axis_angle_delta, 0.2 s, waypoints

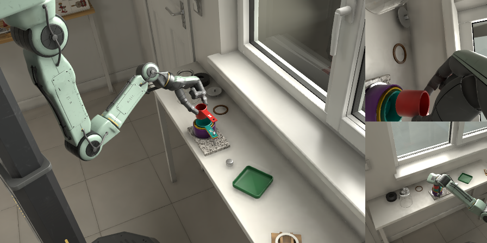R 559 -56 140, 13 -60 -79, 98 19 1, 26, tips 20 25 148, 19 86 149, 8 54 76, -14 51 68. Base. Camera -228 -990 1064, 46 62 -63, 74 -66 -11

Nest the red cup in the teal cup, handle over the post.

position: -0.2 -0.9 -0.8; rotation: -0.11 0.06 -0.99 5.5; gripper: 1.0; thumb: 0.1 1.8 -0.4; index: 0.3 -1.7 -0.4; middle: 0.0 0.0 0.0; ring: 0.0 0.0 0.0
base: 0.0 0.0 0.0
